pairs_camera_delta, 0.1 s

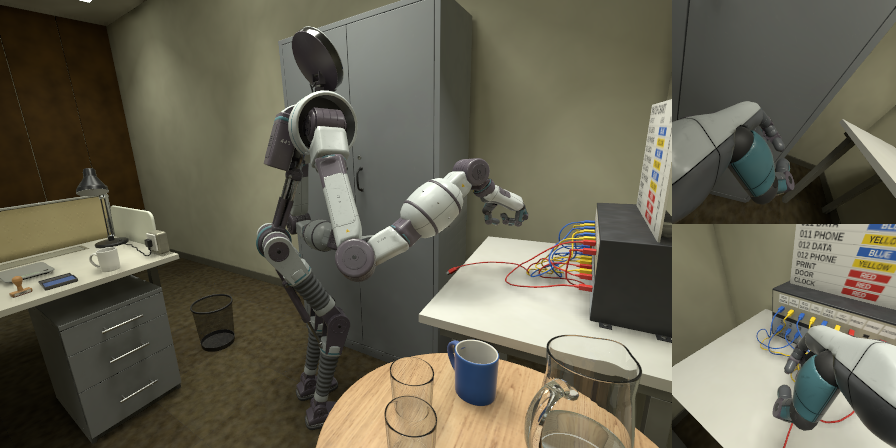R 567 5 1124, 18 77 62, 93 7 -37, 11, tips 24 36 133, 26 81 135, 9 54 93. L 244 130 1449, 85 49 -17, -32 24 -91, 5, tips 24 -40 133, 26 -77 135, 8 -54 93. Base. Camera 1251, -7 -97 -24

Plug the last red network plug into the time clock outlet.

R: position x=-20 y=+12 z=+6 rotation rx=-2.5 ry=-12.7 rz=-0.3 grip=-1 thumb thumb_x=+0 thumb_y=+0 thumb_z=+0 index index_x=+0 index_y=+0 index_z=+0 middle middle_x=+0 middle_y=+0 middle_z=+0 | L: position x=+0 y=+0 z=+0 rotation rx=+0.0 ry=-0.1 rz=+0.0 thumb thumb_x=+0 thumb_y=+0 thumb_z=+0 index index_x=-1 index_y=+0 index_z=+1 middle middle_x=+0 middle_y=+0 middle_z=+0 | base forward=+0 left=+0 turn_left=+0.0
